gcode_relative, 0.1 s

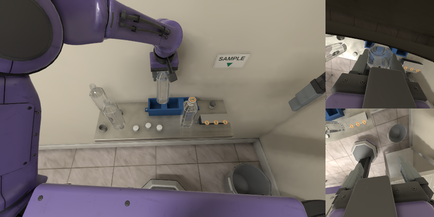R 333 -364 401, 0 0 -100, 0 -100 0, 94. L 545 24 258, 21 4 -98, 15 -99 -1, 56. Base. Head 3 59. Camera 119 3 705, 52 3 -85, 5 -100 0

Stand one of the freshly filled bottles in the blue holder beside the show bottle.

T2 G91 G1 X1.4 Y-20.3 Z-2.7 A0.0 B0.0 C0.0 S50.9
